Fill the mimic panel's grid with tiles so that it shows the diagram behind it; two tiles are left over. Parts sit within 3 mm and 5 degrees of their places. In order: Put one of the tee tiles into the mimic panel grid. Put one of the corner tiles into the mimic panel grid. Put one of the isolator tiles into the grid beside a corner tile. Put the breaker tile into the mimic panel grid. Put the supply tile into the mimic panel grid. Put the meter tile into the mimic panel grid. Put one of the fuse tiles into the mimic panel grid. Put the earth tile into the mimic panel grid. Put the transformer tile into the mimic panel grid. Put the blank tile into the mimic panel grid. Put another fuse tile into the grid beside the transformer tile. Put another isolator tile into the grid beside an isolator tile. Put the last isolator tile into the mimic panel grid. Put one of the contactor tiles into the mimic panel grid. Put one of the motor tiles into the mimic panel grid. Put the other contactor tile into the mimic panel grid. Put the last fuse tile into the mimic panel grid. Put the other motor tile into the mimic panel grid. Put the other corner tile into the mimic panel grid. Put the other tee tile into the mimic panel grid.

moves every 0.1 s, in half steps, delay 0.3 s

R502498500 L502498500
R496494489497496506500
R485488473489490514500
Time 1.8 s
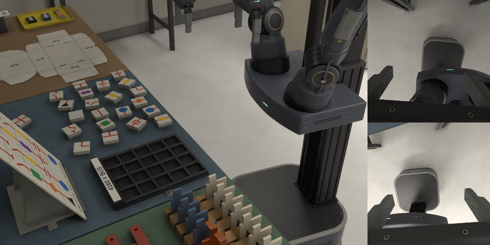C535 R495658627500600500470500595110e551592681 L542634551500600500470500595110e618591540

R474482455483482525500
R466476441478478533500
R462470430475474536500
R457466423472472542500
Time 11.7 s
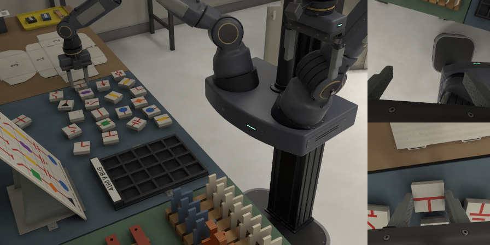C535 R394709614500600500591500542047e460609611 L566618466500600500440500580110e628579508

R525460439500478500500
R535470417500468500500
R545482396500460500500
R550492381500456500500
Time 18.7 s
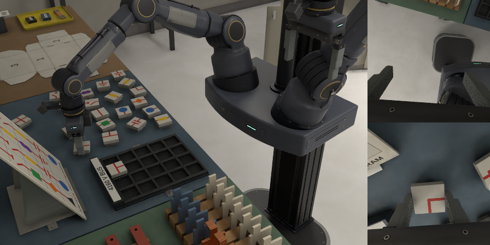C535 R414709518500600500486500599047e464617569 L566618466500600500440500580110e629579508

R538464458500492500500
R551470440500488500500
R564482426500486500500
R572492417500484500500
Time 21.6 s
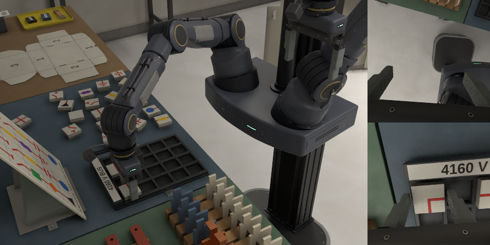C535 R457707467500600500453500588057e485628537 L566618465500600500440500580110e628579508

R454466565500458500500
R442478583498446500500
R434492594498438500500e448470576
R429498601500434500500
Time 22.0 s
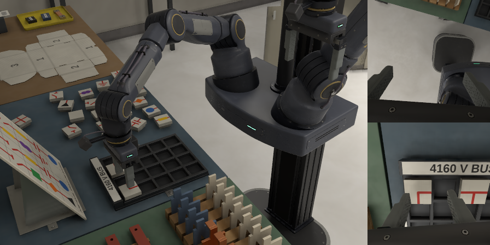C535 R451698474500600500439500579057e481618545 L566618465500600500440500580110e628579508

R430498597500434500500
R432498596500436500500
R432500598500436502500
R432498598500434502500
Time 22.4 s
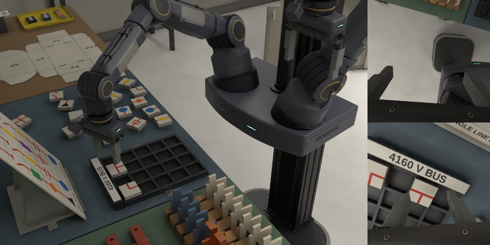C535 R437697494500600500410500543057e470613562 L566618465500600500440500580110e628579508

R432498598500434500500
R427502599500434500500
R430506597500436500500
R437510588500440502500
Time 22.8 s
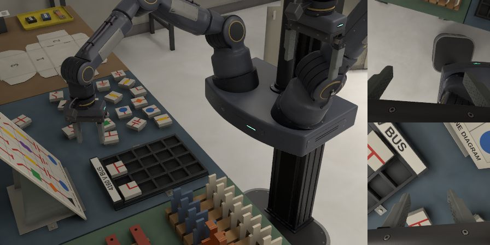C535 R421697514500600499400500496057e463611577 L566618466500600500440500580110e628579508

R446514576500446502500
R459518558502460502500
R473518540502472500500
R488510520500486500500
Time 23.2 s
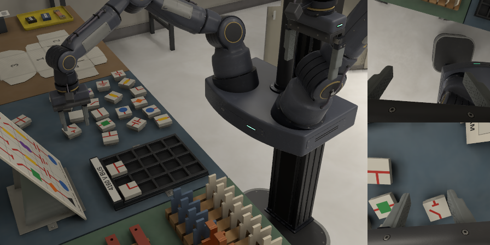C535 R407699534500600499412500453057e458615589 L566618466500600500440500580110e628579508

hold
hold
hold
hold
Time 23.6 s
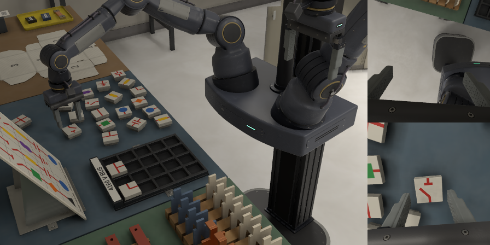C535 R401702541500600500422500438057e456617591 L566618466500600500440500580110e628579508

hold
R502498498
hold
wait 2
R504526501
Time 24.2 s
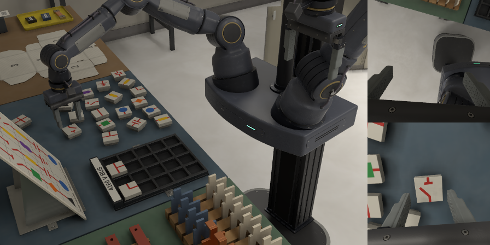C535 R402702541500600500422500438057e456617591 L566618466500600500440500580110e628579508

R504548501500500500484
R502542500
R500518500500500500480
R502506502
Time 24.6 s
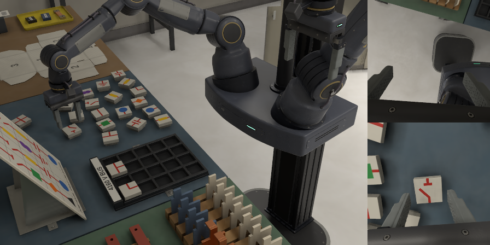C535 R402705541500600500422500438057e455620591 L566618466500600500440500580110e628579508

hold
hold
R502498500
R504480501
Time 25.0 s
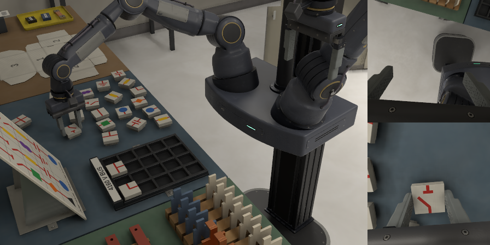C535 R402709541500600500422500438047e455621590 L566618466500600500440500580110e628579508

R504460499500502500500
R512450490500508500500
R524452478500518500500e513476498
R544460459500530500500
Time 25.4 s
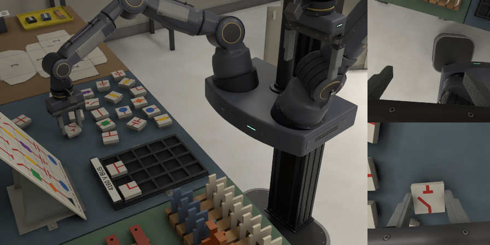C535 R402707541500600500422500438047e455620590 L566618466500600500440500580110e628579508

R557470443500542500500
R572482428500552500500
R582494417500562500500
R587498412500566500500
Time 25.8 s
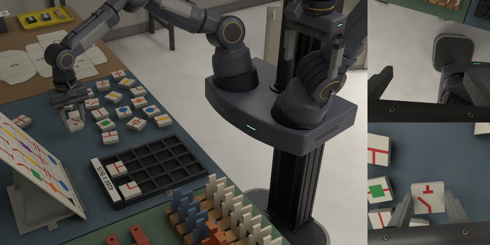C535 R410697532500600500410500456047e459613588 L566617466500600500440500580110e628579508

R585498414500566498500
R586498416500566498500
R586498416500564500500
R586498416500564500500
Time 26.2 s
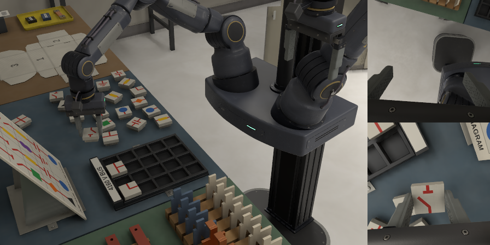C535 R428697514500600500400500503047e466608575 L566618466500600500440500580110e628579508

R587498412498566500500
R584502415500566500500
R584502415500566500500
R577506422500560500500
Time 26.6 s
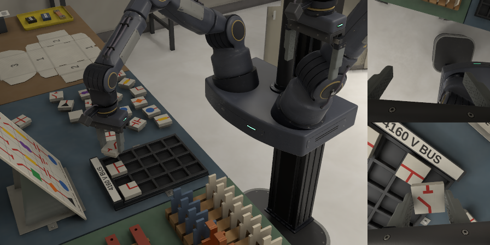C535 R444697497500600500410500544047e473607564 L566618465500600500440500580110e628579508

R567508433498552500500
R549510452498538500500
R534510468498526500500
R517506485500514500500
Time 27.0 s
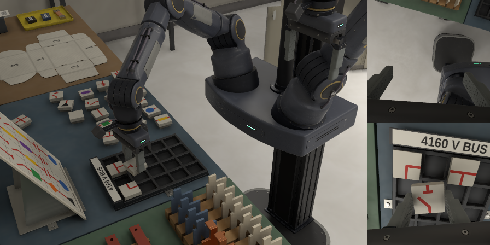C535 R463698478500600500442500582047e486610547 L566618465500600500440500580110e628579508

hold
hold
hold
hold
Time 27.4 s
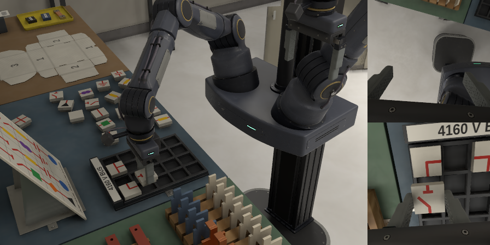C535 R468700473500600500453500588047e489613543 L566618465500600500440500580110e628579508

hold
R499498504
hold
R499498504
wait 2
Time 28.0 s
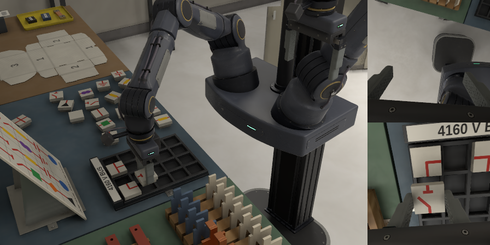C535 R468700473500600500453500588047e489612543 L566618465500600500440500580110e628579508

R500512502
R500528502
R499534504
R499530504498500500510
R500520502
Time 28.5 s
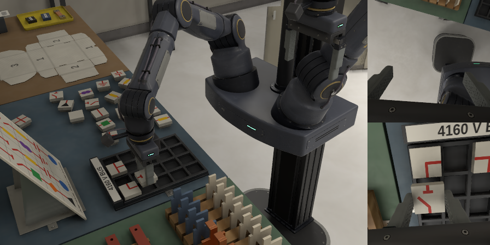C535 R468702473500600500453500588047e489613543 L566618465500600500440500580110e628579508

R500510502
hold
R501498504
R501484504
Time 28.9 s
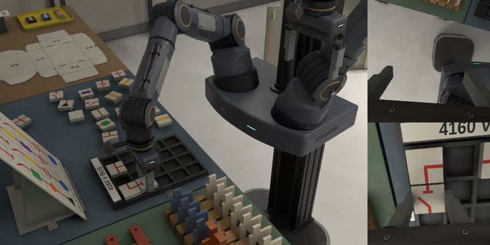C535 R468708473500600499453500588057e488616541 L566618465500600500440500580110e628579508

R499468506
R493462515e493482519
R486466532
R472466556500498500500
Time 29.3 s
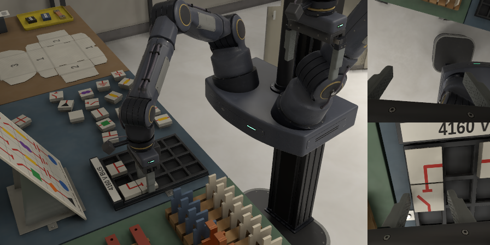C535 R468706473500600500453500588057e488615542 L566618465500600500440500580110e628579508

R462466577500496500500
R452478599500494500500
R446492608502494500500
R443498614502494500500
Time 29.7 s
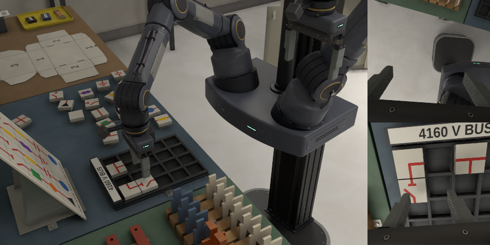C535 R463698482500600499452500588057e486609548 L566618465500600500440500580110e628579508

R443498616500494500500
R442498618500494500500
R443500616500494500500
R443502614500494500500
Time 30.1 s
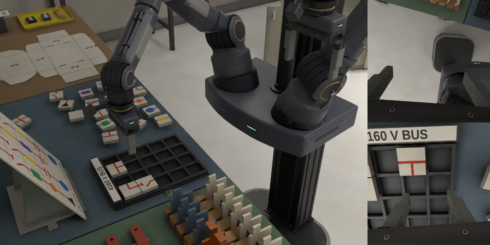C535 R451697504500600500448500586057e480600564 L566618465500600500440500580110e628579508

R443506612500494500500
R449510603500494500500
R456516590502494500500
R468518567
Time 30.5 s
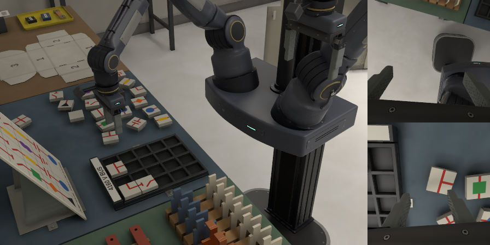C535 R437697532500600499444501583057e475594584 L566618466500600500440500580110e628579508

R480516545500498500500
R490510525
hold
hold
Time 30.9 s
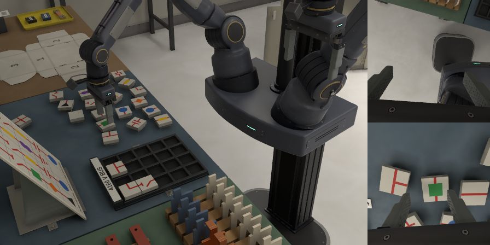C535 R429701546500600500441500581057e473595591 L566618466500600500440500580110e628579508

hold
hold
hold
R502498498
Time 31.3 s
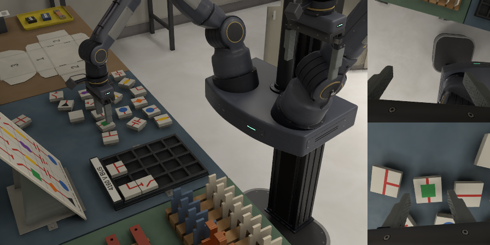C535 R429702548500600500441500581057e472595593 L566618466500600500440500580110e628579508

hold
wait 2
R502524502
R502548502500500500484
R502542502
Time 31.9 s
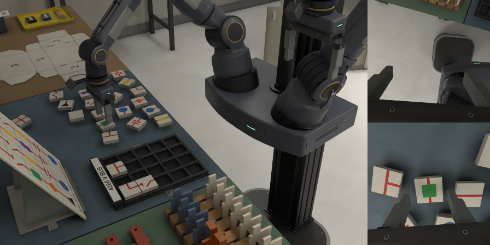C535 R429702548500600500441500581057e472595592 L566618466500600500440500580110e628579508

R502520502500500500480
hold
R502502502
hold
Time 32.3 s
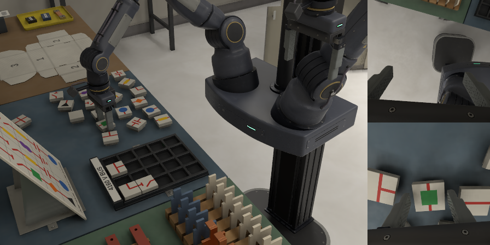C535 R429709548500600500441500581056e469598590 L566618466500600500440500580110e628579508

R502498502
R502480502e504492511
R502460498e512484514
R510450488e517478507
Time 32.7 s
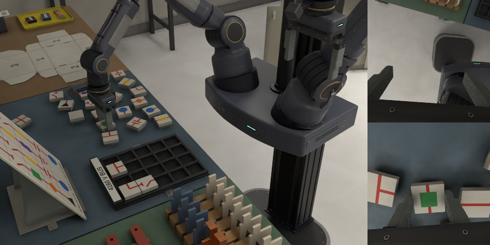C535 R429709548500600500441500581047e469599590 L566618466500600500440500580110e628579508

R523454474500502500500e519480495
R537462452500504500500
R551472432500504500500
R564482414500504500500
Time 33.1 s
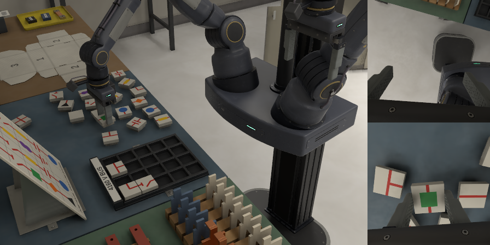C535 R431700545500600500442500581047e472594592 L566617466500600500440500580110e628579508

R572494405500506500500
R577498398500506500500
R576498396500506500500
R576498396498506500500
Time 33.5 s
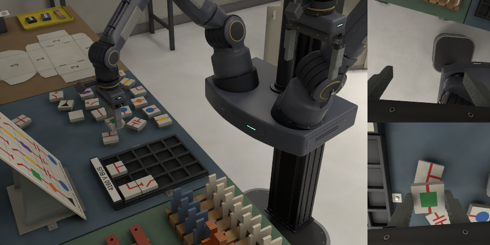C535 R442697530500600500444500583047e476593585 L566618466500600500440500580110e628579508

R575500400498506500500
R577500400500506500500
R574502402500506500500
R569506407498506500500
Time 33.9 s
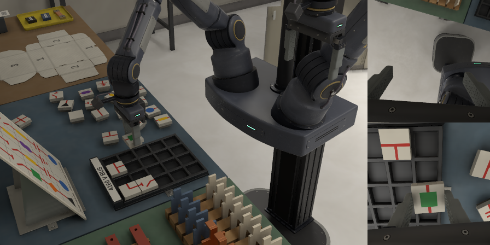C535 R460697505500600500449500586047e483595566 L566618465500600500440500580110e628579508

R559510419498504500500
R545512439498504500500
R531512461
R515506482
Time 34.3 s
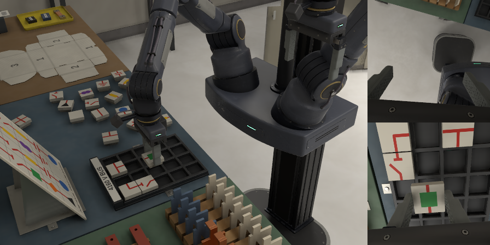C535 R475698484500600500452500588047e490601551 L566618465500600500440500580110e628579508

hold
hold
R500498502500500500500
hold
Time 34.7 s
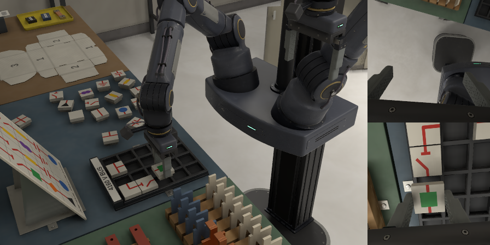C535 R479700479500600500453500588047e493604547 L566618465500600500440500580110e628579508

hold
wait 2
R499498506
hold
hold
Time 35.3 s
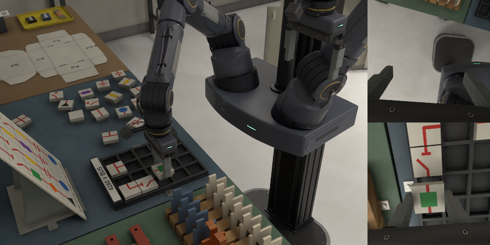C535 R479700479500600500453500588047e493605547 L566618465500600500440500580110e628579508

hold
R500512502
R500528502
R499534504e489520492
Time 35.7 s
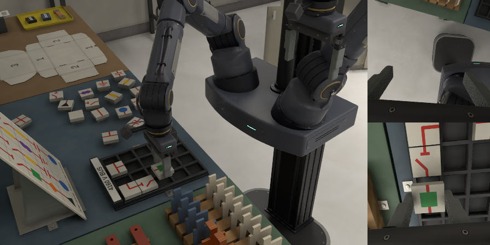C535 R479700479500600500453500588047e493604547 L566618465500600500440500580110e628579508

R499528504500500500510
R500520502
R500510502 L501498504
hold
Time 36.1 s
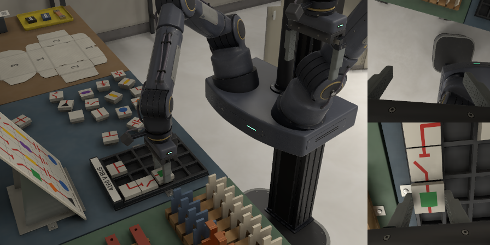C535 R479706479500600500453500588047e491608545 L566618465500600500440500580110e628579508

hold
R501484504
R499468506
R491462515500502500500
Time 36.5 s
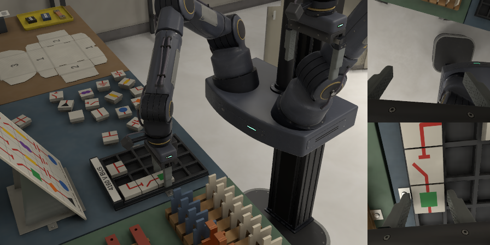C535 R479708479500600500453500588057e491608545 L566618465500600500440500580110e628579508

R479466527500504500500
R461466546500506500500
R446468563500508500500
R431478581500512500500
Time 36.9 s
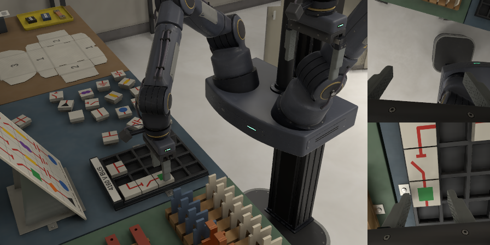C535 R477702481500600500454500589057e491606547 L566618465500600500440500580110e628579508

R423490592500512500500
R420498595500512500500
R418500597500512500500
R418500597500512500500
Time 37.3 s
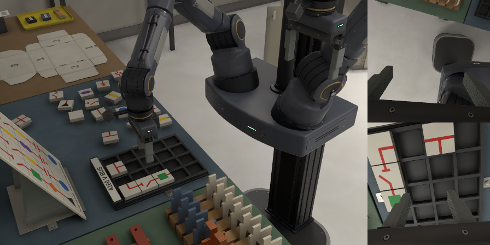C535 R465697495500600500460500592057e487599557 L566618465500600500440500580110e628579508

R418500597500514500500
R418498595500514500500
R420498593500512500500
R420498593500512500500
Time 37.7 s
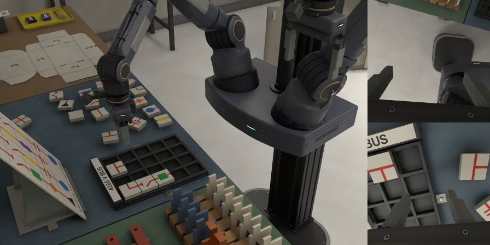C535 R444697517500600500470500595057e479595574 L566618466500600500440500580110e628579508

R421498591502512502500
R421500591502512502500e472512546
R420498593500512500500e472516546
R420498597500514500500e473520540
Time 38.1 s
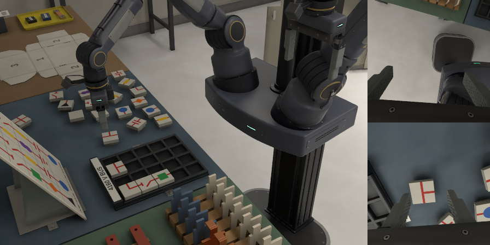C535 R426697538500600500479500598057e473596584 L566618466500600500440500580110e628579508

R420500595500514500500
R420502593500512500500
R423506592500512500500
R428512583500512502500
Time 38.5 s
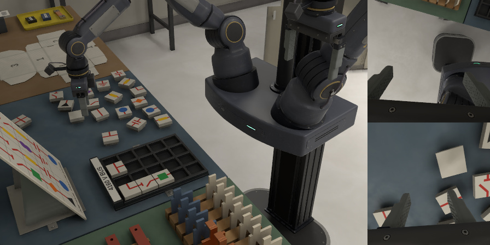C535 R409697558500600500489500599057e467600593 L566618466500600500440500580110e628579508

R438516572500510502500
R453518557502506500500
R469516537500504500500
R487510518
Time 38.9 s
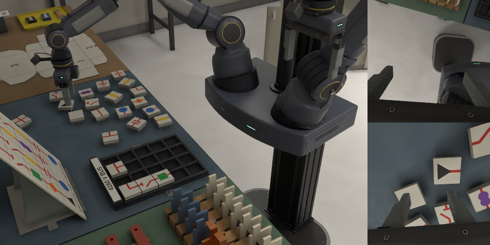C535 R394699574500600499497501600057e462606598 L566617466500600500440500580110e628579508

R497502506500502502500
hold
hold
hold
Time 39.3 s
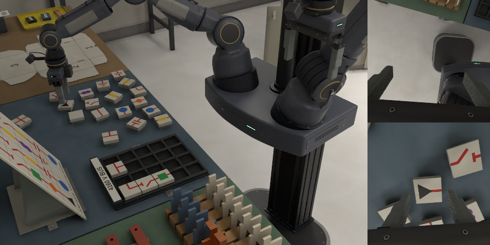C535 R388702581500600499500501600057e458613600 L566617466500600500440500580110e628579508

hold
hold
R504498499
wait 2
R502498500
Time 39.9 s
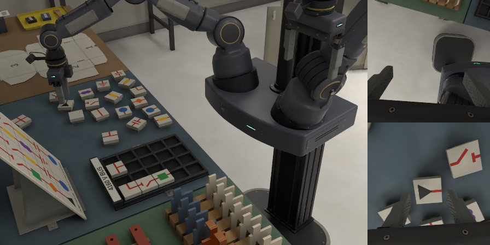C535 R388702580500600500500500600057e458612600 L566617466500600500440500580110e628579508

hold
R502512500
R502536500
R502542500500498500484
R502528500
R502510500500500500480
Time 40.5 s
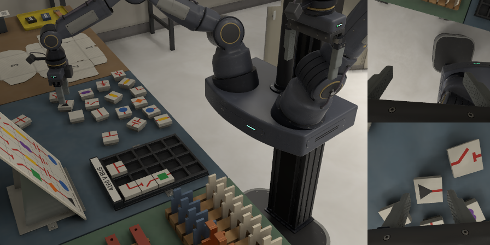C535 R388704580500600500500500600057e457614600 L566617466500600500440500580110e628579508

R502502500
hold
hold
R502490500
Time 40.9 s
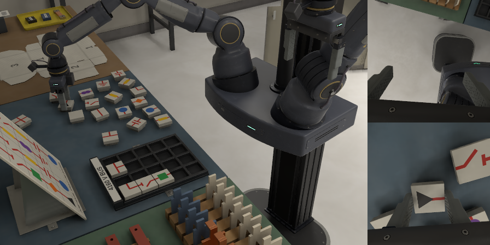C535 R388709580500600500499500600047e456616600 L566617466500600500440500580110e628579508

R502470500
R509452496500496500500
R521450485500490500500
R540458471500480500500
R559464452500470500500
